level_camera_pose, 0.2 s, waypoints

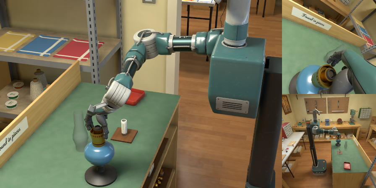R -171 867 1271, -1 100 0, -71 -1 71, 72, tips 15 3 124, 24 90 125, 6 90 125, -10 40 66, -22 39 59. Base. Camera 1084, 0 49 87, 100 1 0
R457717568499600500429499571072t500500500i500500500m500500500r500500500l500500500 B500500500

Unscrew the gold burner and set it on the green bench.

R457717568500600501431500572073
